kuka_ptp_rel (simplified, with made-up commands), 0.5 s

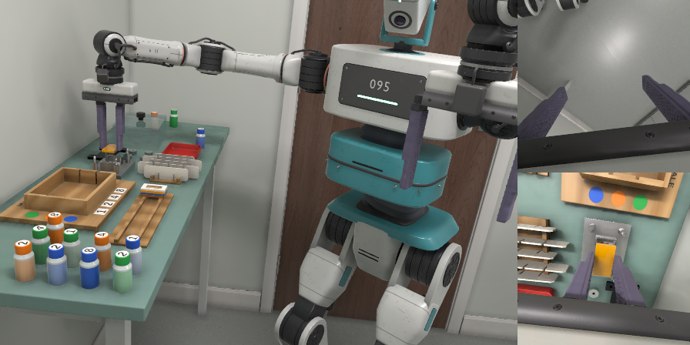R joints 89 70 -82 66 -93 97 -44, 470 -569 76, 0 0 -100, 64 -77 0, 31. L joints -35 134 48 95 125 -90 35, 445 294 229, 0 0 -100, 0 100 0, 128. Torso joints 325. Base. Camera 1091 481 457, -71 -61 -34, -67 73 9

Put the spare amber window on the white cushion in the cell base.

R: PTP_REL {A1 -3.11, A2 0.34, A3 -0.55, A4 0.48, A5 0.51, A6 -3.57, A7 0.19}
R: GRIP(27.7)
